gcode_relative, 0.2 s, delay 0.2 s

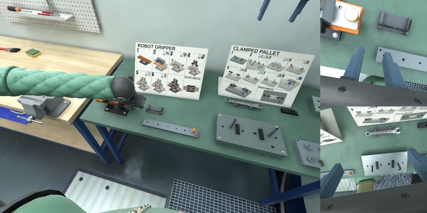R 859 -350 1328, 0 0 -100, 0 -100 0, 110. L 595 193 998, 41 -5 -91, -11 -99 0, 33. Base. Head 8 49. Camera 141 11 1557, 64 10 -76, 15 -99 0

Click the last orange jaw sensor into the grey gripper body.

T1 G91 G1 X0.5 Y-1.0 Z-0.6
T2 G91 G1 X-6.4 Y-48.0 Z-9.0 A0.1 B0.1 C0.1 S35.5
